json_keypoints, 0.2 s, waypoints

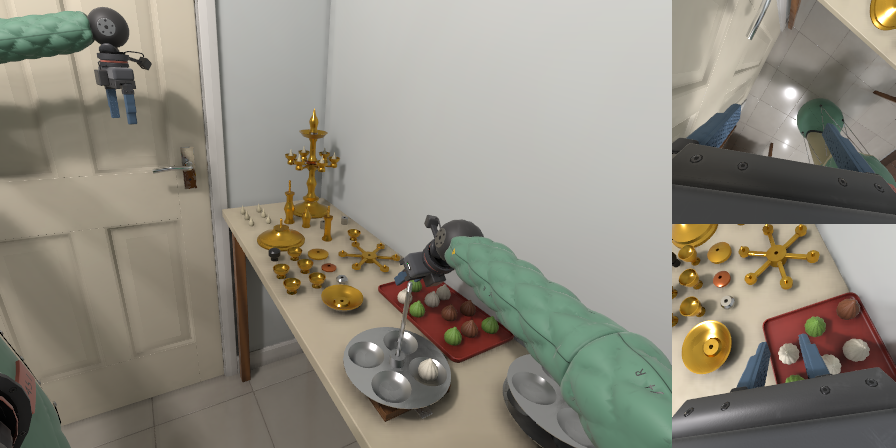R 831 -179 70, 27 58 -77, 91 -42 0, 40. L 512 559 357, 0 0 -100, 0 -100 0, 110. Base. Camera 161 -530 521, 69 60 -40, 68 -73 6
{"right": {"points": [799.0, -249.4, 162.5, 803.9, -166.9, 70.5, 858.3, -192.0, 70.4]}, "left": {"points": [512.1, 558.9, 477.4, 512.0, 493.7, 357.5, 511.9, 623.7, 357.2]}, "base": [0.0, 0.0, 0.000]}

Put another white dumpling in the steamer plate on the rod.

{"right": {"points": [799.1, -250.8, 162.5, 803.6, -168.2, 70.6, 858.2, -192.8, 70.7]}, "left": {"points": [512.4, 559.0, 477.0, 512.4, 494.0, 357.1, 512.3, 624.0, 357.0]}}
